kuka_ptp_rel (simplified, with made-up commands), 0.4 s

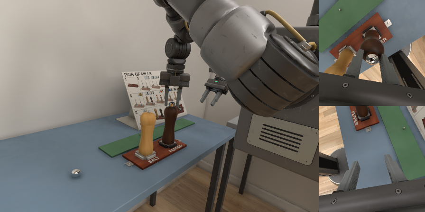R joints 113 64 -118 124 -41 21 -109, 440 -243 163, 5 64 -76, 100 -8 0, 52. L joints 126 1 -118 108 -53 27 -31, 449 24 190, 0 0 -100, -74 -67 0, 34. Torso joints 730. Camera -19 605 392, 65 -71 -28, -72 -69 9

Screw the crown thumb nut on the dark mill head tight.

R: PTP_REL {A1 0.14, A2 0.04, A3 0.06, A4 0.01, A5 -0.10, A6 0.14, A7 0.07}
L: PTP_REL {A1 -2.95, A2 1.15, A3 4.44, A4 -0.67, A5 -5.90, A6 -1.07, A7 43.87}
SET_torso({t1 -1.1})
